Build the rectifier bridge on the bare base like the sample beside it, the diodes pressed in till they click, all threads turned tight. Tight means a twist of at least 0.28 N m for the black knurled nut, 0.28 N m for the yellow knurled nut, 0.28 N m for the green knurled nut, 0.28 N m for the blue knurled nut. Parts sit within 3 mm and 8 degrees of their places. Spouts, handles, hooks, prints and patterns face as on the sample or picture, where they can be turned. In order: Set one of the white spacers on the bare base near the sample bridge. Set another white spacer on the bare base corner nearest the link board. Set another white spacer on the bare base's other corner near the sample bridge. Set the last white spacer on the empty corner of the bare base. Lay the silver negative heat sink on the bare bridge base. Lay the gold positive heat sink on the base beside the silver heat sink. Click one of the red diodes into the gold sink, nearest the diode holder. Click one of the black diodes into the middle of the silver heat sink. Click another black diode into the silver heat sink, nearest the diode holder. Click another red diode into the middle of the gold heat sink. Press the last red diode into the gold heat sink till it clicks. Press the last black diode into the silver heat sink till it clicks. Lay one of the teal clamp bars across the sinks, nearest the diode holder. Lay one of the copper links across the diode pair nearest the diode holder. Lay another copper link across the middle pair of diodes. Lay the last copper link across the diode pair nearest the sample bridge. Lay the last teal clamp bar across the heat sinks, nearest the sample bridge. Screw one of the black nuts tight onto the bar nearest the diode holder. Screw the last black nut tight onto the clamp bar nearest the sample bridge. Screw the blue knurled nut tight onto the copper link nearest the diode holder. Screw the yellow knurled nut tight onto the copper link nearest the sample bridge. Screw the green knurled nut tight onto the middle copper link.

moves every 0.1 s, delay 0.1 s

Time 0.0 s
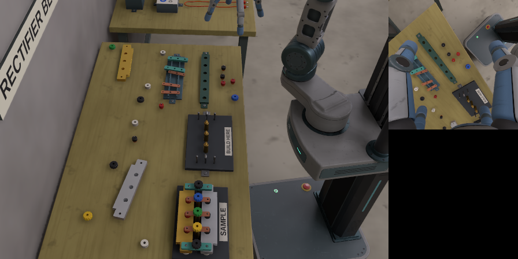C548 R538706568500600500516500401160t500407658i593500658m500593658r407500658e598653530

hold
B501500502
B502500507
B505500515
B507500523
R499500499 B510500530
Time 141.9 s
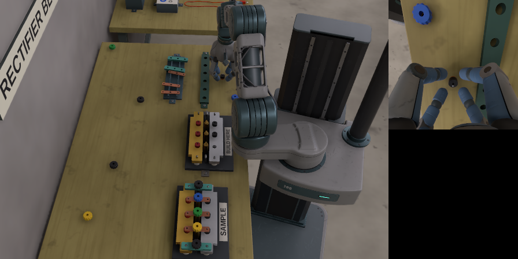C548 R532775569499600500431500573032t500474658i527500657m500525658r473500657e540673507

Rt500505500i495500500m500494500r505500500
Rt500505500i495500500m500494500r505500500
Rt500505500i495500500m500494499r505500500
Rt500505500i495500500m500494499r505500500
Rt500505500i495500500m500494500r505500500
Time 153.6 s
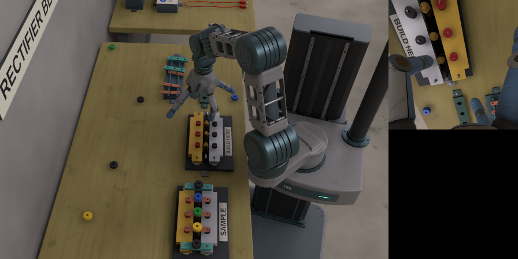C548 R509758514500600499454501589097t500444657i624500638m500560657r376500638e540659459

R485502553501509500500t500512500m500488500
R485502553501510501500t500512500m500488500
R485502553501510501500t500512500m500488500
R485502553501510501500t500512500m500488500
R485502552500510501500t500505500m500488500
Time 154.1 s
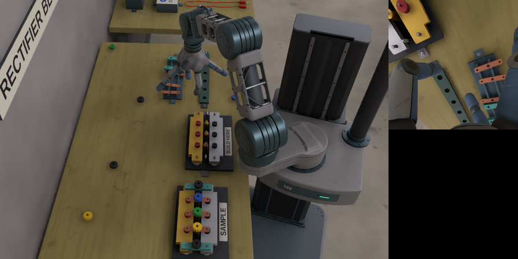C548 R501759543500600500471500596060t500463657i624500638m500542658r376500638e530668483

R485502552500509501500t500505500m500495500
R485503553501509500500m500495500
R484504553501510500500t500502500i499500501m500499500
R484506552501510501500t500501500m500498500r501500501
R485509552501510501500t500501500i500500501m500498500r501500500
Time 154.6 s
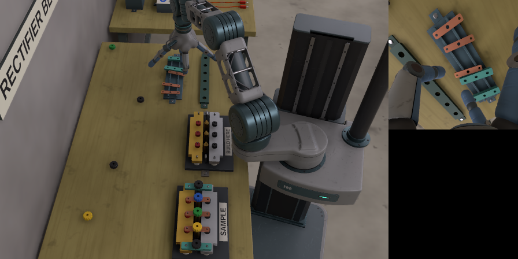C548 R492761572501600499489501599049t500467657i623500638m500535658r376500638e522680508

R486513549501509501500i499500501r501500501
R487516545501509501500i501500499r499500499
R491513533501507501500m500499500
R494509521501504501500t500499500i501500499
R496504509
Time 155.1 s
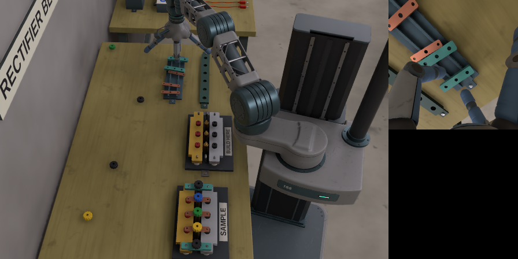C548 R487768592500600500503500600046t500468657i624500638m500533658r376500638e520695529

hold
R499500500500500500500
hold
hold
R500507499t500505500m500495500
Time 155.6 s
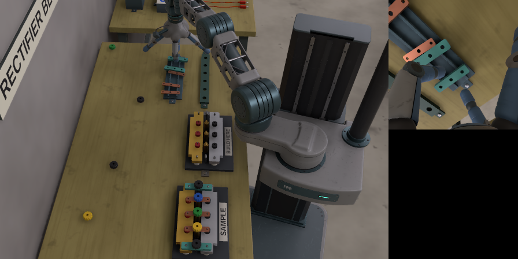C548 R486768593500600500503500600046t500467657i624500638m500533658r376500638e519696530

R500513499500500501500
R500513499t500505500m500495500
R500508500t500505500m500495500
Rt500505500m500495500
R500501500t500505500m500495500
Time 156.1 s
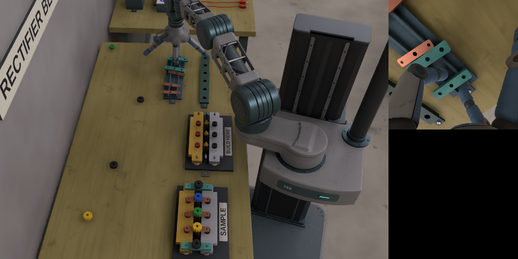C548 R486773593500600500503500600031t500475657i624500638m500525658r376500638e520698530

Rt500505500m500495500
Rt500505500m500495500
Rt500505500m500495500
Rt500505500m500495500
Rt500505500m500495500
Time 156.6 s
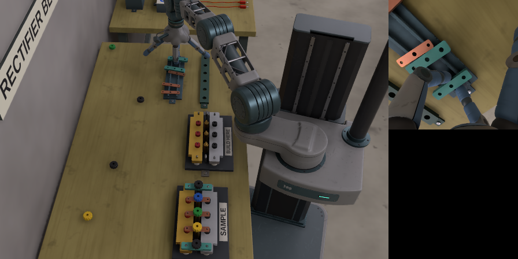C548 R486773593500600500503500600017t500482658i624500638m500519658r376500638e520697529

R500499500t500502499m500497498
R500496500t500505497i497500503m500491495r502500502
R501491499t500508495i494500505m500485492r506500505
R503483493t500509495i493500506m500485492r507500506
R505478485500499500500t500509495i493500505m500485492r507500506
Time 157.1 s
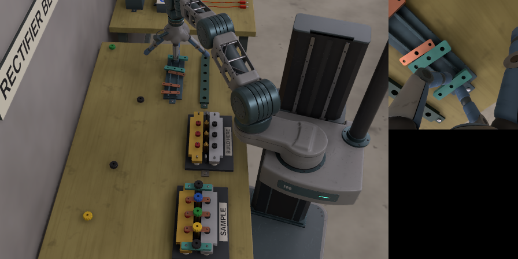C548 R487769592499600500503500600014t500484657i619500642m500517657r380500642e520695528

R509475472i493500505r507500505e503477470
R513474460500498500500i493500505r507500505
R516480452i493500505r507500505
R517489449500498499500i493500505r507500505
R518496449i493500504r507500505
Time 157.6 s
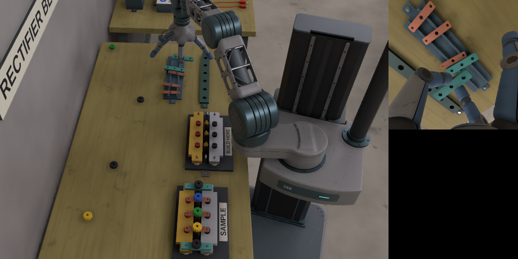C548 R494759571499600501500499600014t500484657i609500649m500517657r390500650e524679506

R518499448499498499500i493500504
R518500448i492500504r502500501
R517500448499498499500i493500504r498500499
R517500448
R518500448500498499500i497500502m500485492r500500499
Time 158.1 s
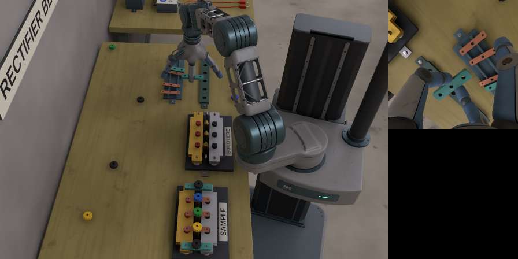C548 R503759543499600500497500600014t500484657i599500655m500517657r393500652e532667481

R518500449r499500499
R517501449499498500500r500500499
R516503452r504500502
R515505457499498499500r506500503
R511507468r507500504
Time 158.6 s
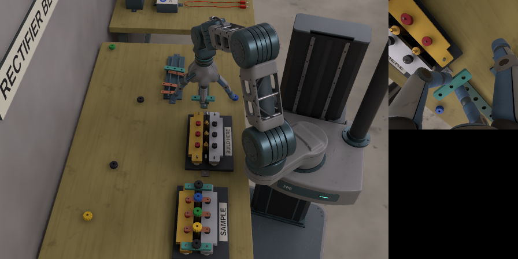C548 R512760516499600500493500600014t500484657i598500656m500517657r396500653e542660460

R506507479
R503504490r505500502
hold
hold
hold
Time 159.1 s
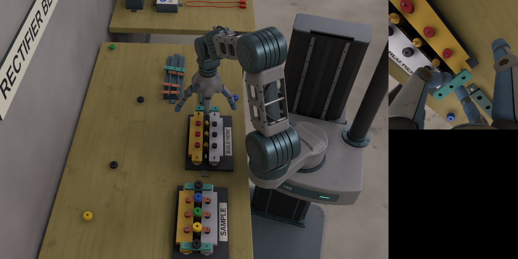C548 R514762511500600500493500600014t500484657i598500656m500517657r403500656e543659457

hold
R499503500500502500500
R499505500500503500500
R499504500500502500500
R500503500
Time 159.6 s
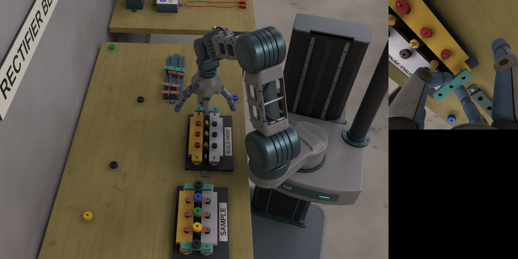C548 R514763511500600500496500600014t500484657i598500656m500517657r403500656e543659457

R500503500
R500504500
R500506500
R500508500
R500507500
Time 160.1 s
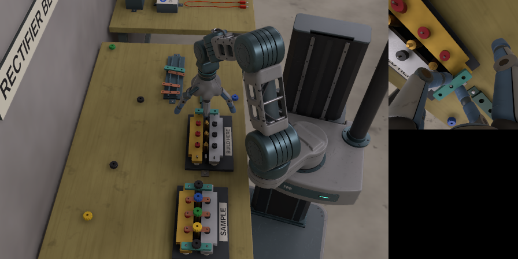C548 R514766511500600500496500600014t500484657i598500656m500517657r403500656e542660459

R500505500
hold
hold
hold
R500499500t500504498m500492496
Rt500501500m500500501
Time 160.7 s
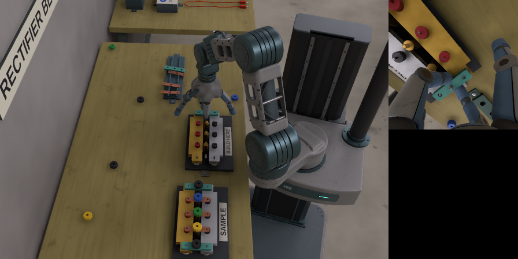C548 R514768511500600500496500600014t500484657i598500656m500517657r403500656e542660459

R500499500t500498500m500502500
R500499500t500496500m500504500
R500497500
R500494500i502500499r498500499
R500489500t500498500i514500492r487500493
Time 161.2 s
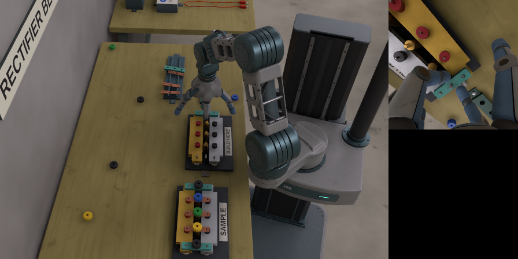C548 R514766511500600500496500600023t500480657i598500656m500521657r403500656e542660459

R500486500i518500489m500501500r485500492
R500488500i519500487r481500488
R500492500i513500490r484500489
Ri509500492r489500491
Rt500499501i506500495r493500494
